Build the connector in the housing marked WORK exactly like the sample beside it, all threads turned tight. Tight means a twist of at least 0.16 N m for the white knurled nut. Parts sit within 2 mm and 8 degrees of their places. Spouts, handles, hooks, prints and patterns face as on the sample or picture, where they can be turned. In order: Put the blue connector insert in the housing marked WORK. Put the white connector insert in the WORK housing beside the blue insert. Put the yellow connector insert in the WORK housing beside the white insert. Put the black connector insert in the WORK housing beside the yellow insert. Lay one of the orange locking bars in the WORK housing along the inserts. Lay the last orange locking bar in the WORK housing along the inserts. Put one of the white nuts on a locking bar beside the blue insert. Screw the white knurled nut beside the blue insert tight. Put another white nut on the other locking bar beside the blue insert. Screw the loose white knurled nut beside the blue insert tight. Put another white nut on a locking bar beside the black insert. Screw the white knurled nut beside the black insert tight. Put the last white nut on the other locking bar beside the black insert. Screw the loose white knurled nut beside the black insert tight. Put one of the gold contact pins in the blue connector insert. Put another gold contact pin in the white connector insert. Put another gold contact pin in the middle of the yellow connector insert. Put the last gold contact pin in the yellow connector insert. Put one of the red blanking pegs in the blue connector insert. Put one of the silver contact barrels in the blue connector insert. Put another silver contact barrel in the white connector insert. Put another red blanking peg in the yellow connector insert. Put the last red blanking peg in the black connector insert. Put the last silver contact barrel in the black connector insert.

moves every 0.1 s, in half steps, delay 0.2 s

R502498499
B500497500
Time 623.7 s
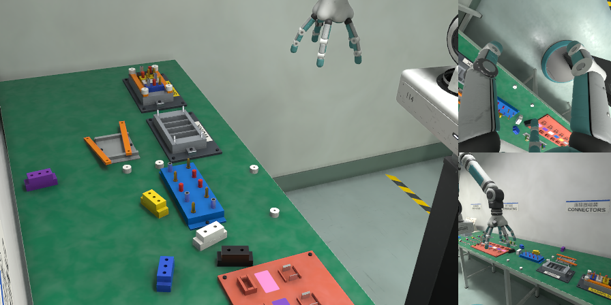C532 R571645610500600500526500403158t500410647i585472647m553573647r447573647l415472647e610515544

B501490500
B502480500
B503470500
B503461499
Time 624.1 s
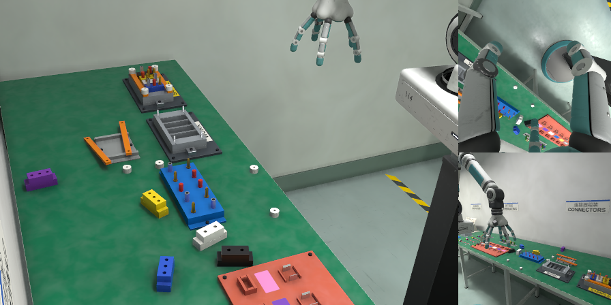C532 R570644612500600500526500403158t500410647i585472647m553573647r447573647l415472647e609515545

R498502504 B504453499
B505447499
B505442500
R498500501 B505439500
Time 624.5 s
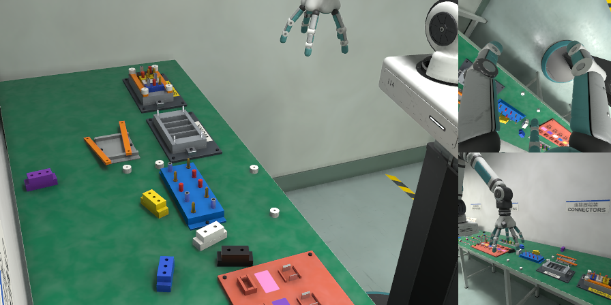C532 R564644630500600500525500403158t500410647i585472647m553573647r447573647l415472647e604515561

B505438499
B506438499
B506439499
B505442499
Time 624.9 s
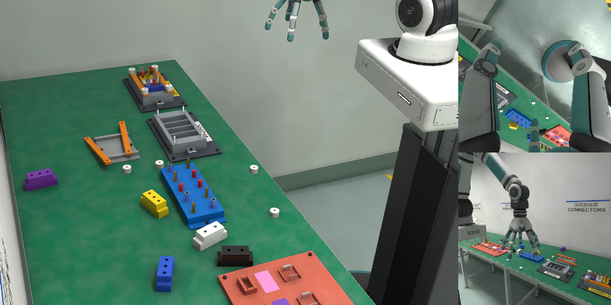C532 R555645656500600500525500403158t500410647i585472647m553573647r447573647l415472647e595515586

B504448499
B504454500
B504461500
B503470500
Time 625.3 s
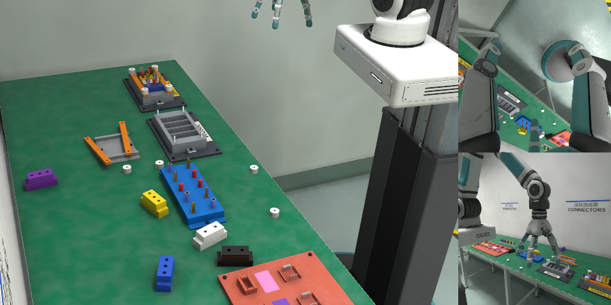C532 R546645680500600500525500403158t500410647i585472647m553573647r447573647l415472647e586515610

B502479500
B501489500
hold
hold
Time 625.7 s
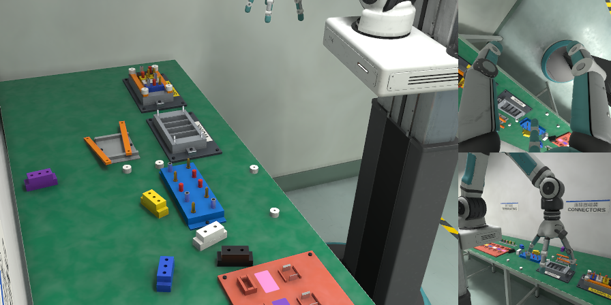C532 R542645691500600500525500403158t500410647i585472647m553573647r447573647l415472647e581515623

hold
hold
hold
hold
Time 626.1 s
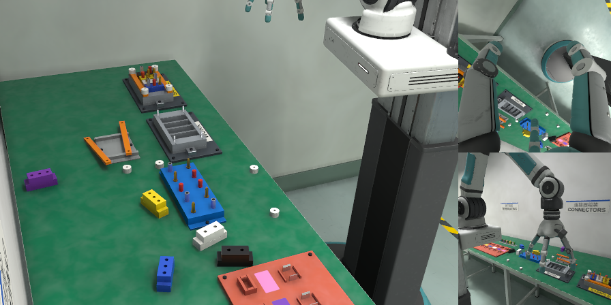C532 R542644690500600500525500403158t500410647i585472647m553573647r447573647l415472647e581515624

hold
hold
R502504499
R502516499e500518500
R499532498e502536499
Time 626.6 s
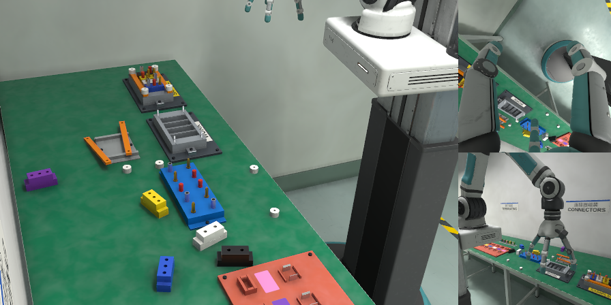C532 R542645691500600500525500403158t500410647i585472647m553573647r447573647l415472647e581515624

R500542497e500544500
R502542499e498542501
R502536499e502540499
R500520500e502528496
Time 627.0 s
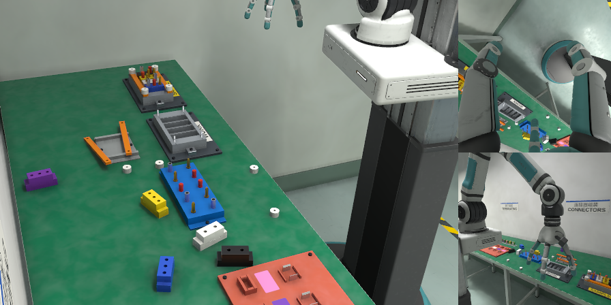C532 R542651691500600500525500403158t500410647i585472647m553573647r447573647l415472647e581522624

hold
hold
R500500497
hold
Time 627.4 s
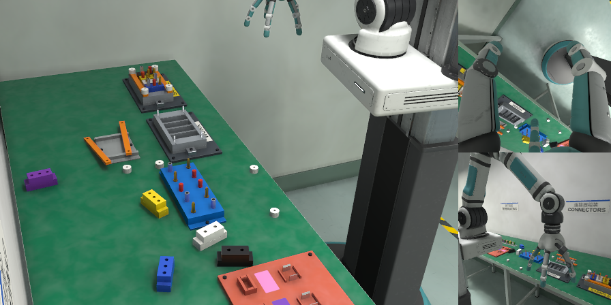C532 R542656691500600500525500403158t500410647i585472647m553573647r447573647l415472647e581528624

hold
Ri502500499l498500499
Ri509497496l491497496
Ri513496493l487496493
Ri517494490l483494490
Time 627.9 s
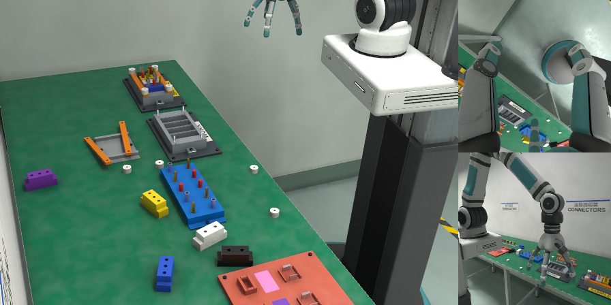C532 R542656691500600500525500403158t500410647i586472647m553573647r447573647l414472647e581527624

Ri513496492l487496492
Ri512496491l488496491
Ri510497491l490497491
hold
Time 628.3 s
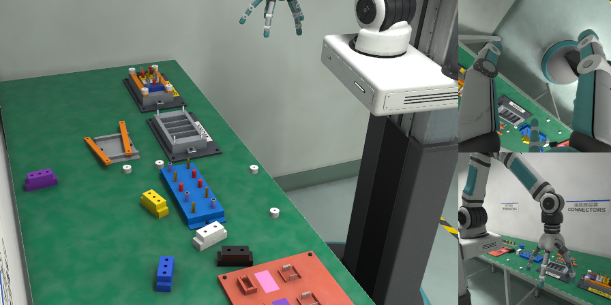C532 R542656691500600500525500403158t500410647i602467638m553573647r447573647l398467638e581527624

Ri505498496l495498496
R499500496t500503500m498497500r502497500
R497502492t500507500m496494500r504494500
R491506479500502500500t500510500m494492500r506492500
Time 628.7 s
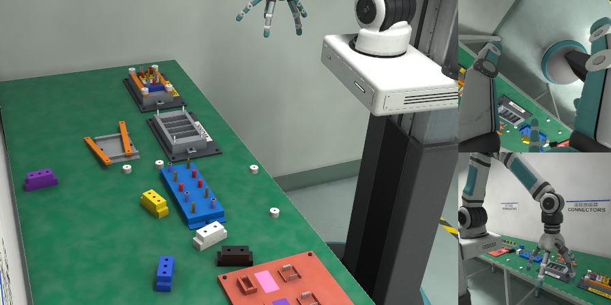C532 R542656691500600500525500403158t500410647i612464629m553573647r447573647l388464629e581527624

R483510458500504500500t500511500m494492500r506492500
R472516433500506500500t500509500m494492500r506492500
R463520412500506500500t500507500m494492500r506492500
R458522396500508500500t500505500m494491500r506491500
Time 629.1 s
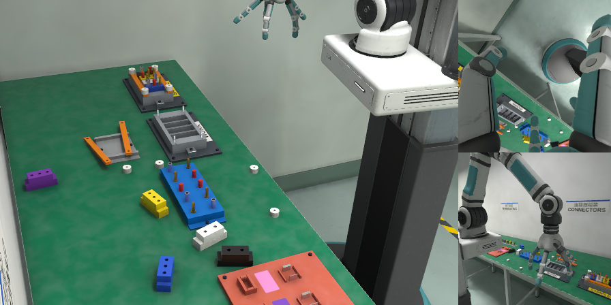C532 R540658686500600500524500403143t500421647i613463629m547564647r453564647l387463629e580527622

R455524388500510500500t500505500m494491500r506491500
R454524387498510501500t500506500m494491500r506491500
R454526387498508501500t500507500m493491500r507491500
R454524387498508501500t500508500m493491500r507491500
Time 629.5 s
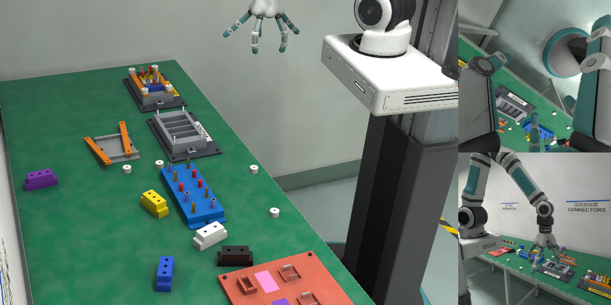C532 R531663664501600500517500402121t500429647i613463629m540554647r460554647l387463629e578525615

R454524384498510501500t500508500m493491500r507491500
R454524384498510501500t500508500m493491500r507491500
R456524383498508501500t500508500m497496500r503496500
R454524384498508501500t500508500m497496500r503496500
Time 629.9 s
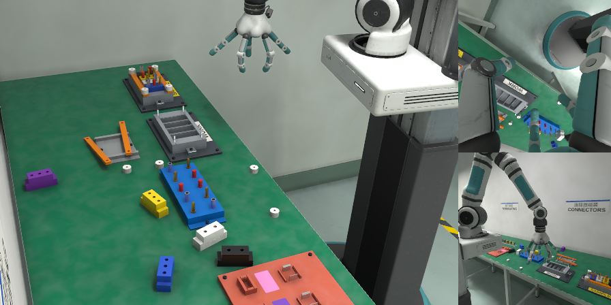C532 R521669639501600500510500401097t500438647i613463629m532544647r468544647l387463629e574525608

R456526383498510501500t500509500
R454526381498510501500t500505500
R456524380498510501500t500505500
R456524380498508501500t500503499m498498499r502498499
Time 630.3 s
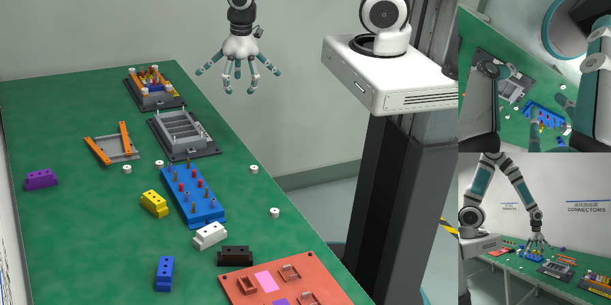C532 R511674613501600501503501400081t500448647i613463629m528538647r472538647l387463629e566527601

R456524380498508501500t500507498i498501502m496495498r504495498l502501502
R459524380498510501500t500502500i500501500m500500499r500500499l500501500
R459524380497510502500m501501500r499501500
R458524379496510501500i501500499l499500499
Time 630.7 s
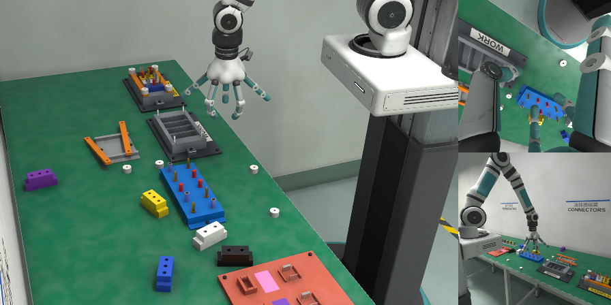C532 R502680586501600501497501400073t500454646i613463629m526536646r474536646l387463629e556531590

R459524378497508500500i501499499l499499499
R460524379498508501500
R460524379498510501500
R462524378498510501500
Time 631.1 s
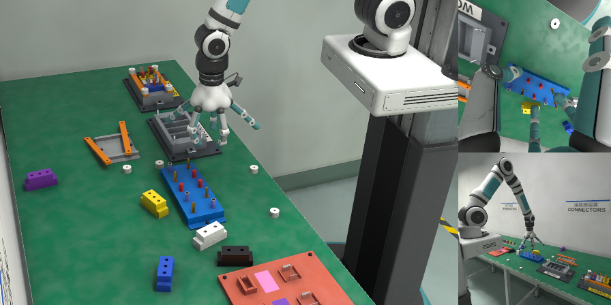C532 R493686559501600501489501401074t500454647i613464629m526536646r474536646l387464629e547539577

R463524380498508501500
R463524380497508500500
R465524378497510500500
R468524379498510501500
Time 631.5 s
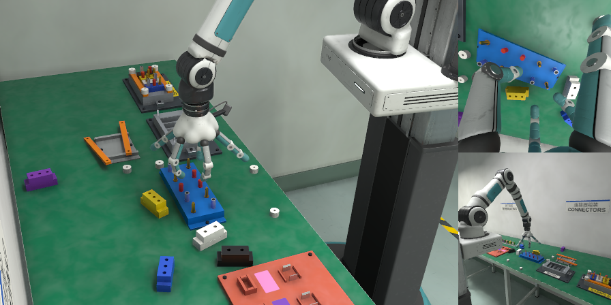C532 R485691532500600501482501402074t500454647i613463629m526536646r474536646l387463629e541549562

R469524380498508501500
R470522382498508501500
R471522384498510501500
R474522394497508502500
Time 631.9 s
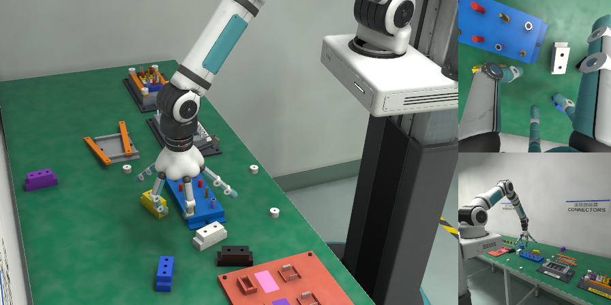C532 R478697505501600501475501403074t500454647i613463629m526536646r474536646l387463629e537564548

R479522410497506502500
R483518432498506501500
R489514453
R494510472498502501500
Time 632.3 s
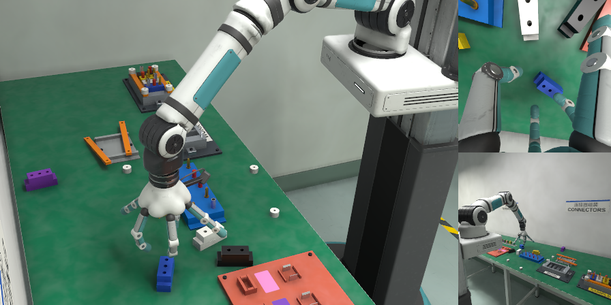C532 R472703481500600501469501405074t500454647i613463629m526536646r474536646l387463629e535583537

R497506487
R499502496
hold
hold
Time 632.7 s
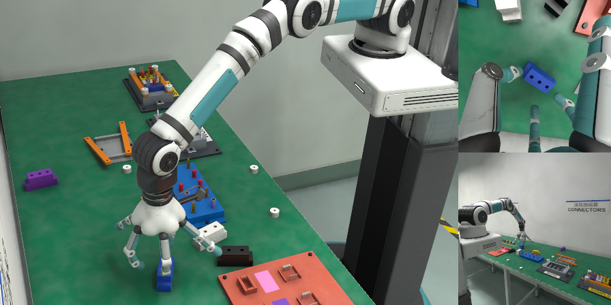C532 R470706473500600501467501406074t500454647i613463629m526536646r474536646l387463629e535592534

hold
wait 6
R504496505
R504494505
hold
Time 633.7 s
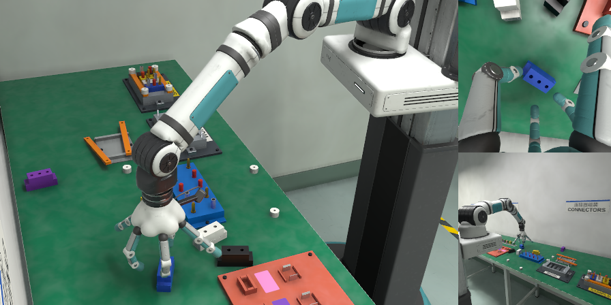C532 R470706473500600501467500406074t500454647i613463629m526536646r474536646l387463629e535593534

hold
hold
R502500499
R500504497
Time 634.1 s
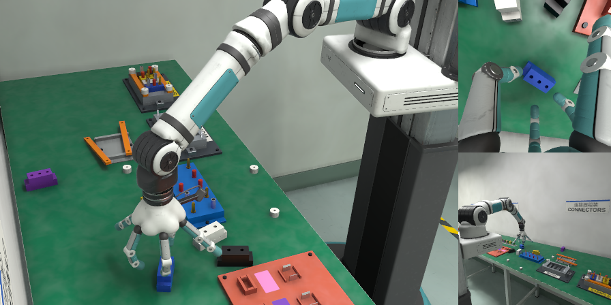C532 R470706473500600500467500406074t500454647i613463629m526536646r474536646l387463629e535592534

R500512500
R500518500
R501520502
R502520503
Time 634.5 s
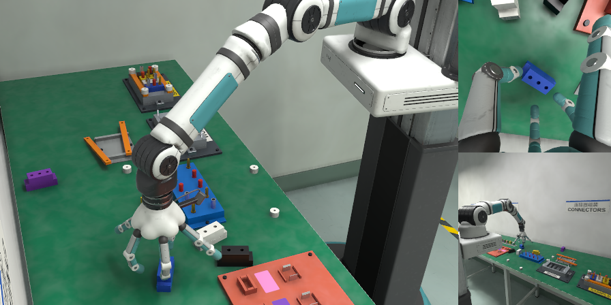C532 R470708472500600501467501406074t500454647i613463629m526536646r474536646l387463629e535594534

R501510502
R501504502
hold
hold
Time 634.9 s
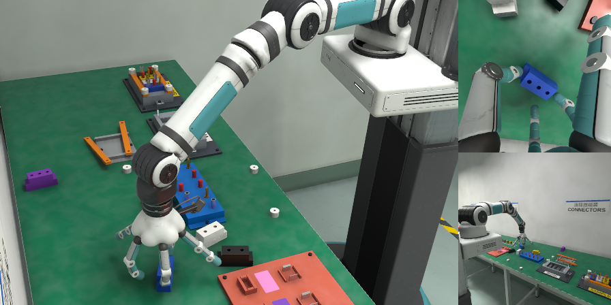C532 R470712472500600501467500406074t500454647i613463629m526536646r474536646l387463629e535598533

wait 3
Rt500504500m499498501r501498501
Rt500507500m497495501r503495501
Rt500505500m495492500r505492500
Rt500506500m497495500r503495500
Rt500505500m497496500r504496500
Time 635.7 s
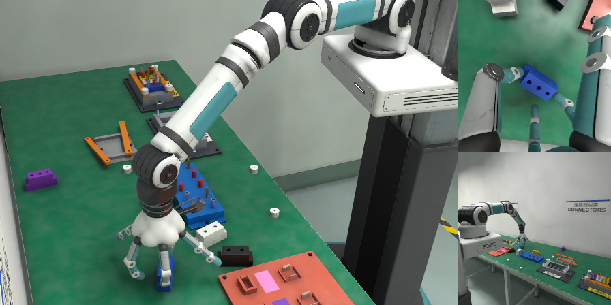C532 R470712472500600501467500406070t500458647i613463629m526535647r474535647l387463629e535598533

Rt500510497i499501501m495494498r505494498l501501501
Rt500520492i496501504m489485493r510486494l504501504
Rt500525488i494502505m486480489r512483490l506502505
R502496503t500519491i494502505m489481491r507490494l506502505
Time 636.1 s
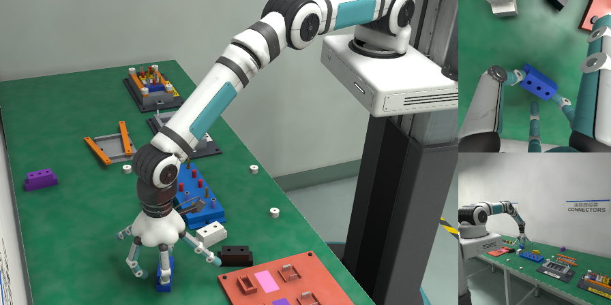C532 R470712472500600501467500406058t500463647i613463629m522531647r479529647l387463629e535598533

R502490503t500515494i494502505m492480493r502497499l506502505
R502476509499502498500t500510496i494502505m496480494r498503503l506502505
R501456522499504498500t500509498i494502505m497481495r497504504l506502505
R501438544500510500500t500508498i494502504m497482495r497504503l506502504
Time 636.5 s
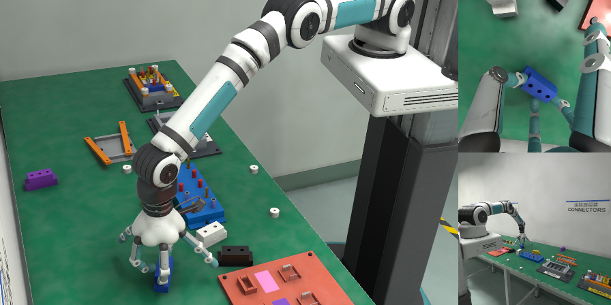C532 R470711472500600500467500406044t500468645i606465635m519535647r489515639l394465635e535597533

R505428572500516500500t500507498m496485496r497504502
R506432596500522500500t500506498m496488497r497505502
R505448615500528500500t500504499i496501502m496491498r496505502l504501502
R505468625502530499500t500503499i496501502m496492498r497505502l504501502
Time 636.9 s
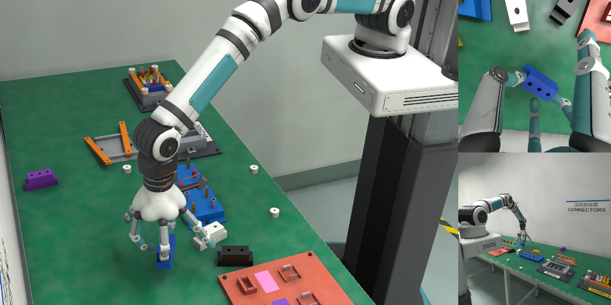C532 R470700481500600500460500408049t500465646i599468640m522532647r486519643l401468640e535581538

R506486629502530499500m497492498
R507496628502530499500r498502501
R507498628500530500500i501500499m496492497r499501500l499500499
R506496626500530500500t500505498i501500500m496491497r500500499l499500500
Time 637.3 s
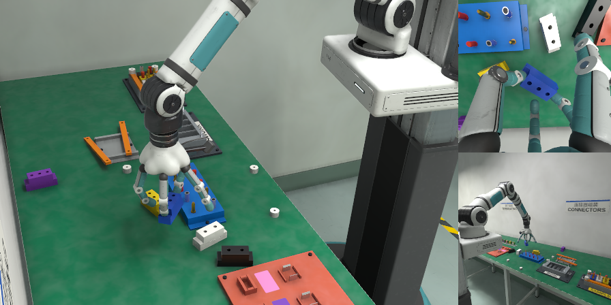C532 R471692508500600500441500419054t500464647i595469642m522532647r482525645l405469642e536563551

R506496629502530499500t500506498i499501501m495491497r501499499l501501501
R506498629502530499500t500508497i497501502m495490497r502498499l503501502
R506498626503530500500t500511496m493488496r503496499
R506498626501530502500t500512496i497501501m493487496l503501501
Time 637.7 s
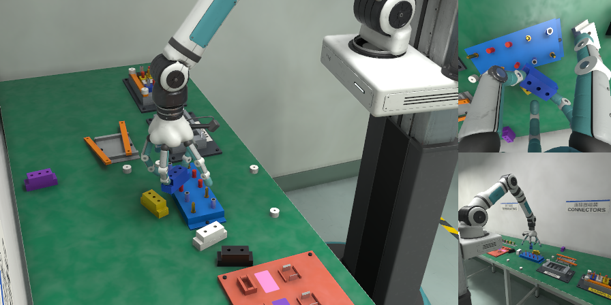C532 R472692536500600499424500435054t500463647i596469642m522531647r482525645l404469642e535554565

R507498628500530500500r502497499
R506498629502530499500t500510497i497501501m495487496l503501501
R505498628502530499500t500507498m496488496r499501500
R506498626500530500500t500506498m497489497r498502501
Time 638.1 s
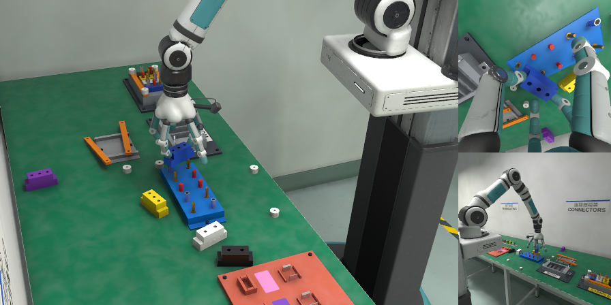C532 R473692564500600499411500454050t500465646i592470644m521532647r485521644l408470644e535549579

R507498624501530502500t500505498m497490497r498503501
R506500614503528500500t500504498i501500500m498491497r498503501l499500500
R504502598502524499500t500505499i502499499l498499499
R503510576502518499500t500507498m495490497r500501500
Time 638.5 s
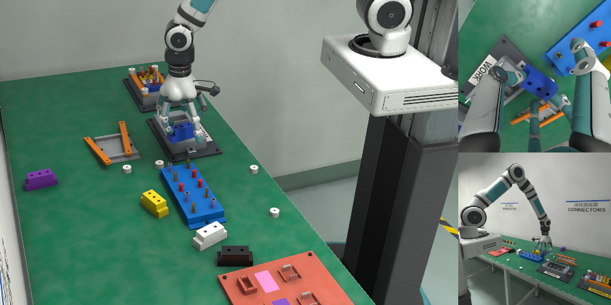C532 R474692591500600499403500476052t500464647i590471644m522532647r484523644l410471644e535548593

R504524555501512502500t500511497m493488496r502497499
R503530533501508502500t500512496i499500500r503496499l501500500
R502528516i498501501m494487496l502501501
R502522506t500509497m496488497r500499500
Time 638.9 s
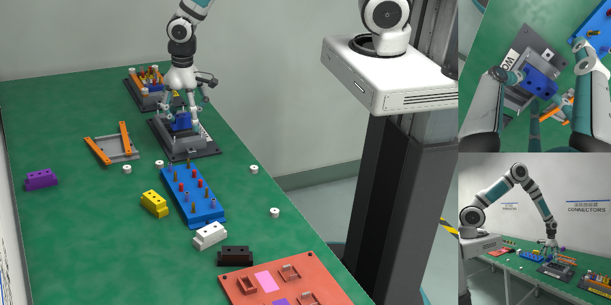C532 R474695609500600500400500490053t500464647i592470644m522531647r483524645l408470644e533550602

R501510502t500506498m497489497r498502501l502501501
R503502500t500505498m497491497r497504501l501500501
Rt500504499i502499499m497492498l498499499
Rt500504499i505498498m497493498r498503501l495498497
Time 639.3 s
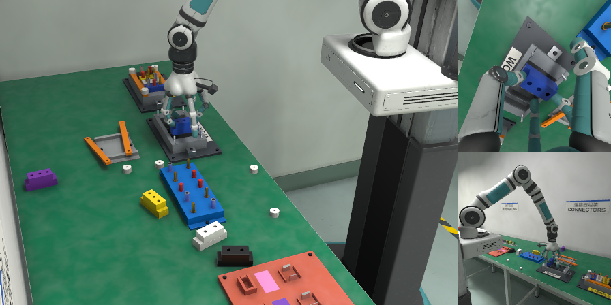C532 R474700611500600500400500492051t500464647i590471644m522532647r484521644l410471644e531553603

Rt500506498i505498497m496490497r500501500l495498497
Rt500507498i501500499r501499500l498500499
Rt500508498i498501501m495489497l502501501
Ri497501502l504501502
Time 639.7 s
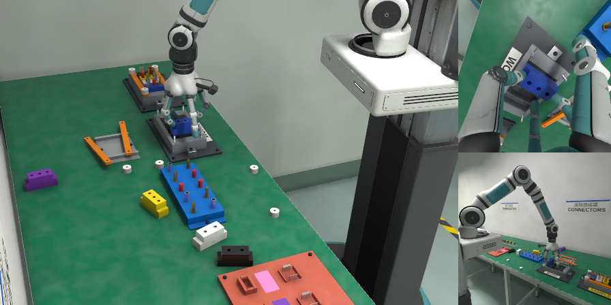C532 R474700611500600500400500492054t500463647i594469643m522531647r482525645l407470643e531553603

Ri497501502m496490497
Rt500506498m497491497r499500500
Rt500505499i501500500m497492498r499502501l499500500
Rt500504499i504498498m498493498r498503501l495499498
R502500499t500503499i507498496m498494498l493498496
Ri508497495m498495499l492497495
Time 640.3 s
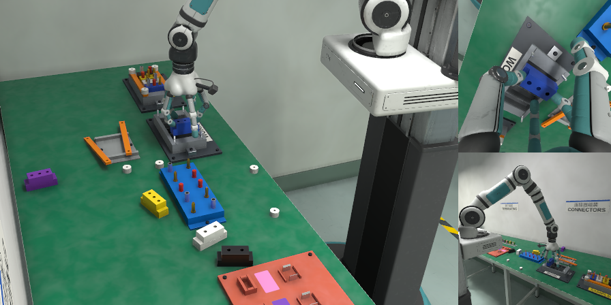C532 R474700611500600500400500492054t500463647i592470644m522531647r482524645l409470644e531553603

Rt500503499i509497494r499502501l492497495
Rt500504498m497494498r499500500l494498496
Rt500505498i502499498m496493497r500499499l498499499
Ri499500501r501499499l501500501
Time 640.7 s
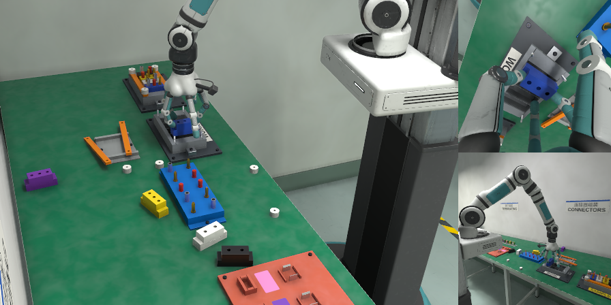C532 R474700611500600500400500492056t500463647i601467639m522531647r481527646l399467639e530553603

R502498499500502500500t500508498i496501502m495491497r502498499l503501502
R502498496t500512496i494502504m494489496r504496498l505502503
R503502498t500514496i494502504m493487496r504494498l505502503
R503508500t500512496i494502504l507502504
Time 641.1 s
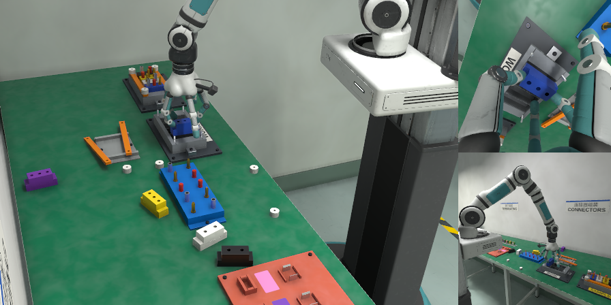C532 R474700611500600500400500493054t500463647i600467639m521531647r482525645l400467639e530553603

R501516502t500510497i494502503m496487497r501499500l507502504
R500520500t500506498m497488497r499502501l506502503
R503522500t500504498i497501502m498490497r497504501
R503518500t500503499i501500500m497492498r497504502l499500500
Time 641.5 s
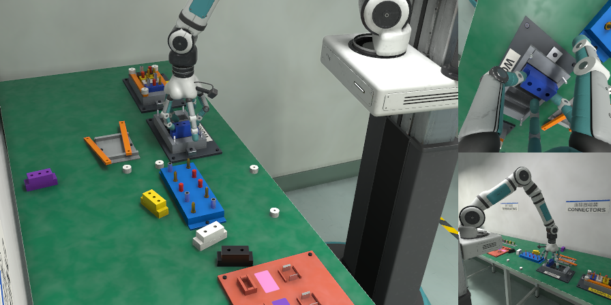C532 R474703610500600500400500493050t500465647i592470644m522532647r485521643l407470643e529554603

R503510500t500503499i504499498m497493498r497504502l495499498
R503506500t500504499i506498496m496492498r499502501l493498496
Rt500505498i504499497m496492497l497499498
Ri502500499
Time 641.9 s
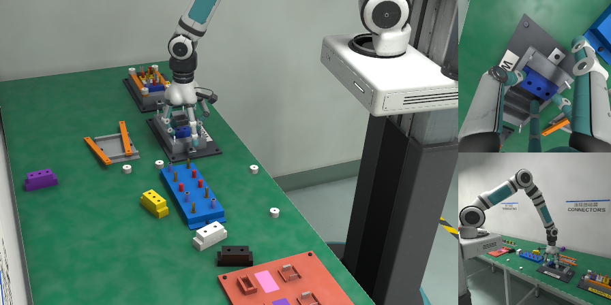C532 R474707610500600500400500493055t500464647i593470643m522532647r482525646l406470643e527557603

Rr500499500
Rt500506498i498500501m495490497r501498499l502500501
Rt500508498i496501502m494488496r502497499l504501502
Rt500509498i495501503l505502502
